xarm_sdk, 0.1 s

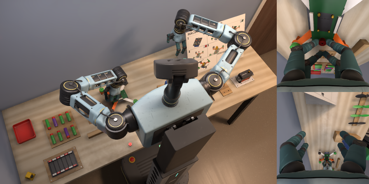R 423 -281 269, 0 0 -100, -100 1 0, 85, tips 19 -51 131, 19 50 131, -19 51 131, -19 -50 131. L 383 155 61, -2 31 -95, -100 -8 -1, 13, tips 19 13 131, 19 -16 131, -19 -6 130, -19 6 130. Base. Camera -325 367 1477, 42 -24 -88, -45 -89 3
right.set_servo_cartesian([423.1, -281.1, 269.4, 179.9, 0.1, -90.5])
right.set_gripper_position(649)
right.move_thumb(18.6, -51.1, 131.0)
right.move_index(18.6, 50.5, 131.2)
right.move_middle(-18.6, 50.6, 131.4)
right.move_ring(-18.6, -50.4, 131.2)
left.set_servo_cartesian([383.3, 155.1, 60.5, -179.5, 18.3, -85.0])
left.set_gripper_position(97)
left.move_thumb(18.7, 13.1, 130.9)
left.move_index(18.6, -15.8, 130.7)
left.move_middle(-18.6, -5.6, 130.3)
left.move_ring(-18.6, 5.8, 130.3)
base.move(0.0, 0.0, 0.0)

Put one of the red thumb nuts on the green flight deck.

right.set_servo_cartesian([423.1, -281.3, 269.4, 179.9, 0.2, -90.5])
right.set_gripper_position(648)
right.move_thumb(18.6, -50.9, 131.1)
right.move_index(18.6, 51.3, 131.1)
right.move_middle(-18.6, 50.4, 131.4)
right.move_ring(-18.6, -50.6, 131.2)
left.set_servo_cartesian([393.7, 152.9, 60.2, -179.6, 18.3, -119.6])
left.set_gripper_position(0)
left.move_thumb(18.8, 5.1, 128.1)
left.move_index(18.6, -2.3, 125.6)
left.move_middle(-18.6, 5.1, 125.4)
left.move_ring(-18.6, -4.9, 125.4)
base.move(-0.2, 0.1, 0.0)
